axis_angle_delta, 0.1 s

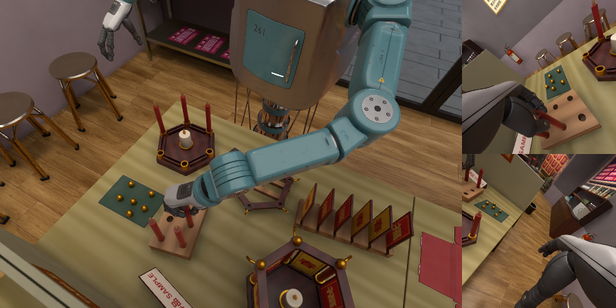R 400 -380 1035, 0 0 -100, 100 0 0, 96, tips 15 -12 123, 24 105 124, 6 106 125. L 628 139 929, 0 0 -100, -61 79 0, 10, tips 15 -33 124, 24 -59 125, 6 -56 125. Base. Camera 762 377 1500, -47 -38 -80, -66 75 3

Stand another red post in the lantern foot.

right position: 0.0 0.0 0.0; index: 0.0 0.0 0.0; middle: 0.0 0.0 0.0
left position: 0.0 0.0 0.8; gripper: 0.0; thumb: 0.0 -0.3 -0.1; index: 0.0 0.1 0.0; middle: 0.0 0.0 0.0
